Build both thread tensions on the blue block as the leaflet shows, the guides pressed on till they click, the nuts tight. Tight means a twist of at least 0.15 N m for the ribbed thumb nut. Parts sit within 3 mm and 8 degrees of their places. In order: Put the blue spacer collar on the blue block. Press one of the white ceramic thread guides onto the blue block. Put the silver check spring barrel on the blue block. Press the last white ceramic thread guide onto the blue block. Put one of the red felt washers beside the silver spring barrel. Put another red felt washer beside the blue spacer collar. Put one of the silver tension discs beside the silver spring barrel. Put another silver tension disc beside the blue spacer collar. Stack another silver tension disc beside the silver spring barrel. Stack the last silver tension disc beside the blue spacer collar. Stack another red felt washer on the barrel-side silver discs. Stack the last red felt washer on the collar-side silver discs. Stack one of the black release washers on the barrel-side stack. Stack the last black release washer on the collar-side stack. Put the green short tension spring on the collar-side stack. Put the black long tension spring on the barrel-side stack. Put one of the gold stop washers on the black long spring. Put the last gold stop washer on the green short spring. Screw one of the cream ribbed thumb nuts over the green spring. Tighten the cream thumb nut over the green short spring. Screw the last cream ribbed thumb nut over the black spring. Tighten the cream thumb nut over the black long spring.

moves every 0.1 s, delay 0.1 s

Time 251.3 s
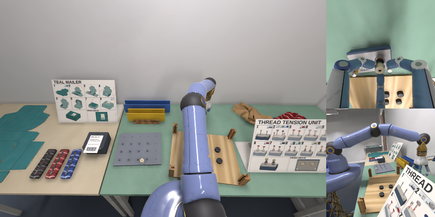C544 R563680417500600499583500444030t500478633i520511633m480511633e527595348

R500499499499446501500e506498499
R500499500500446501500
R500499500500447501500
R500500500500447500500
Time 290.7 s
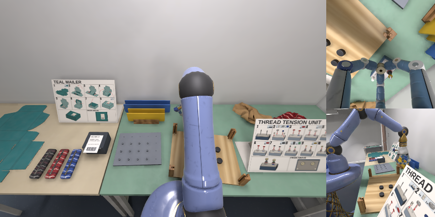C544 R536665400500600499492501600018t500483632i515509632m485508632e522564331

R525503538501481500500
R517507529501481500500
R509509516501483500500
R502510506501487500500
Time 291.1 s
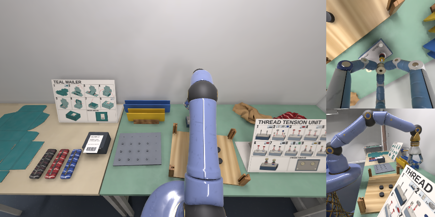C544 R547666416500600499464501593018t500483632i515509632m485508632e531578341

R499507501501493500500
Rt500502498i496497497m505498497
hold
R500500500
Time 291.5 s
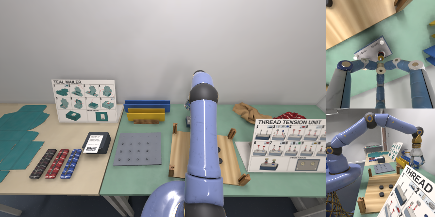C544 R548668417500600500453500588019t500483632i515509632m485508632e532580342

Rt500503499
hold
hold
R499510498
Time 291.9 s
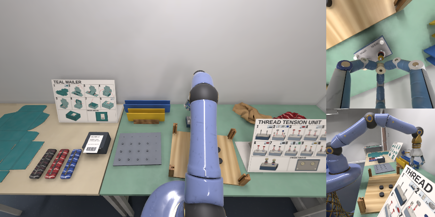C544 R548669418500600500453500588019t500482632i515508632m485508632e532580342

R499519497
R499518499
R500511500
R501506501
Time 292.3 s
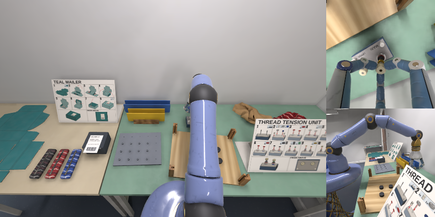C544 R548674417500600500453500588019t500482632i516508632m485508632e532582343

R502504502
R501503501
R500502500
R500501500
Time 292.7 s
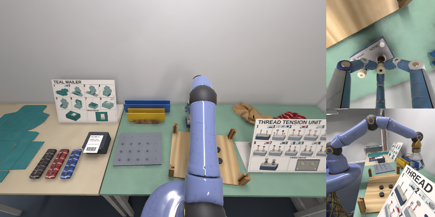C544 R548676418500600500453500588019t500482632i516508632m485508632e532584344

hold
hold
hold
R500501500
R500503500
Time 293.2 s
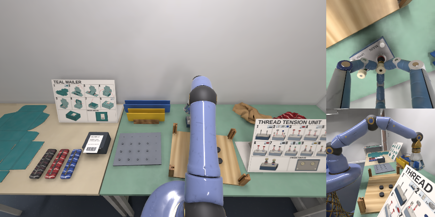C544 R548677418500600500453500588019t500482632i516508632m485508632e532584344

R500504500
hold
R500501500
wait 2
R500500500500522500500t500504498i494497497
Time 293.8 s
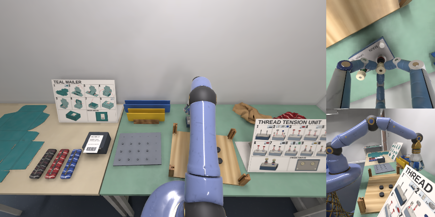C544 R548678418500600500453500588019t500482632i516508631m485508631e532585344

R500500500500545500500m506497497
R501500500500556499500t500505497i492496496m506496496
R501500500501557499500
R501500500501557499500m506496496
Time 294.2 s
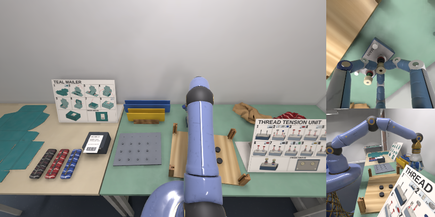C544 R548678418500600500503500600019t500483632i516508632m486508631e530585345

R501500500501556500500
R501500500500556500500
R501500500500557500500
R501500500500557499500
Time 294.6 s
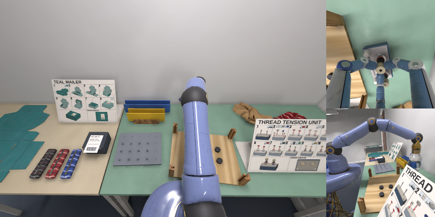C544 R548678418500600500575500566018t500482632i516507632m486508631e525586345

R501500500501557499500
R502500500501556499500
R502500500500556499500
R502500500500557499500e488508502
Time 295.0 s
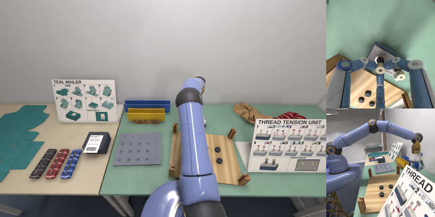C544 R548678418500600500599500490018t500482632i515507632m485508631e521588346

R501500499501557500500
R501500499501557500500
R502500499500556500500
R502500500500556499500
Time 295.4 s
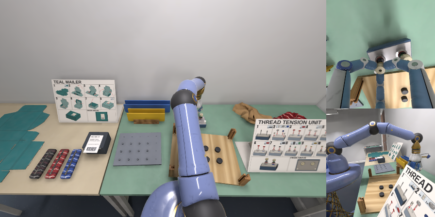C544 R548678417500600501560501420018t500482632i515507632m485507631e517590346

R501500500500553499500
R501500499500534500500
R501500499500513500500
hold
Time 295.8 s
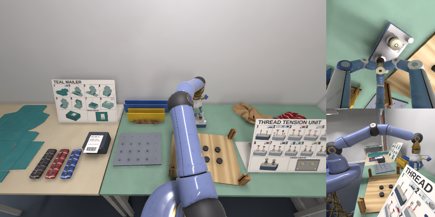C544 R548678417500600500495500400018t500482632i515507632m485508632e514593347

hold
Rt500504498i495498497m506497497
Rt500501499i498499499m502499499
Rt500499500i501500500m499500500
Rt500499500i501501500m499501500
Rt500498500i502501500m499501500
R501500500t500498500i502501500m498501500
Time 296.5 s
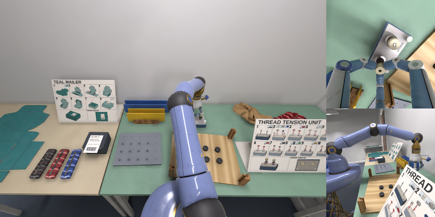C544 R548678417500600500493500400021t500481632i516508632m483508632e514593347

Rt500497500i502501500m498502500
Rt500499500
R500500500500496500500
R499500500500477500500i501501500
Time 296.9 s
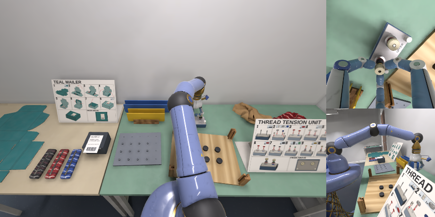C544 R548678417500600500493500400026t500478632i518509632m481510632e514593347

R499500500500457500500i502502500
R500499499499446500500t500499500
R501499499499444500500m500501500e506496500
R500500500499444501500i500501501
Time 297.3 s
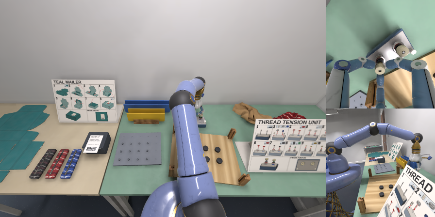C544 R548678417500600500544500410028t500478632i519510632m481510632e516591347

R500500500499443501500
R500499500500443501500
R500499500500444501500
R500500500500444501500
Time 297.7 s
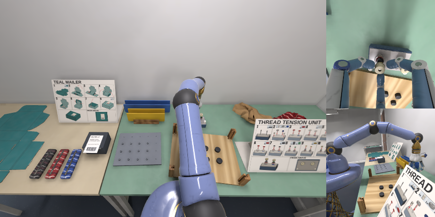C544 R548678417500600500596500471029t500477632i519511633m481511632e519589346

R500500500499443500500
R500500500499443500500
R499500500500444501500
R500500500500444501500
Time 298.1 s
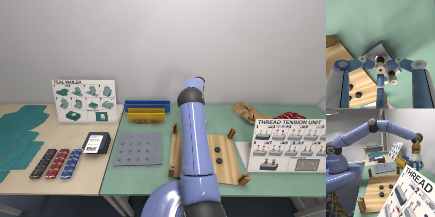C544 R548678417501600500586500550029t500477632i519511633m481511632e524587345

R500499499499444501500
R500500500499444500500
R500500500499444500500
R500500500499443501500
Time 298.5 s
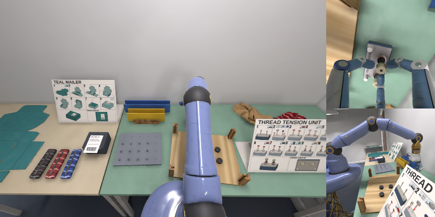C544 R548678417500600500523500597029t500477632i519511633m481511632e529585345

R499499500500443501500e509498499
R500499500500444501500
R499500499499444500500
R500500500499444500500
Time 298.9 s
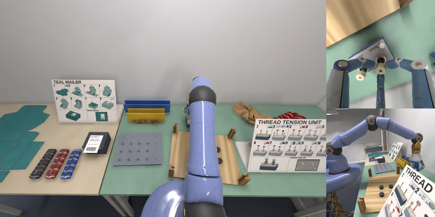C544 R548678417500600500444500583029t500477632i519511633m481511632e533584344

R500500500500444501500
R500500500500444501500
R500500500500443501500
R500500500499443500500
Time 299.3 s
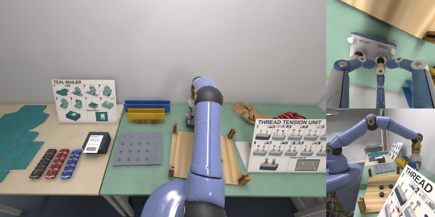C544 R548678417500600500401500516029t500477632i519511633m481511632e538584343

R500500500499444500500
R500499500500444501500
R499499500500447501500
R500499500500466500500
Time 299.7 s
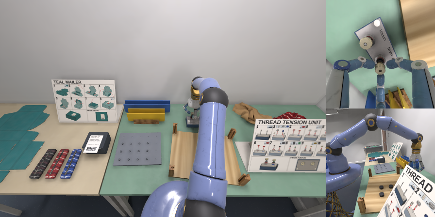C544 R548678417500600500421500438029t500477632i519511633m481511632e543585342

R500500500
hold
hold
Rt500503501i497498500m502499501
